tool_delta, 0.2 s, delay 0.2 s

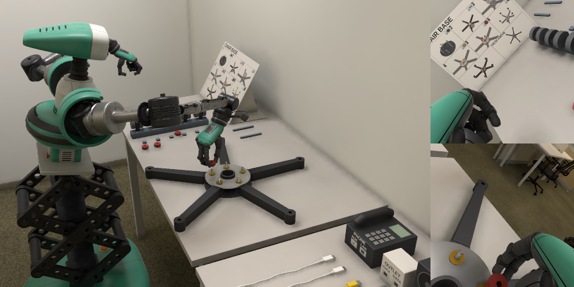R -39 862 1517, 1 100 -4, -73 -2 -69, 21, tips 15 28 124, 24 65 125, 6 64 125, -10 43 56, -22 42 51. L -425 771 2196, 1 100 1, -99 1 -12, 21, tips 17 -22 107, 17 -72 108, 7 -44 75, -9 -40 66, -22 -39 60. Base. Camera 954, -1 46 89, 100 3 0

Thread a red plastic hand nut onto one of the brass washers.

R499499514501500500485t502520493i498488496m500491497r500500500l500500500 L500500500t499499500i500501500m499500500r500501500l500500499 B500500500
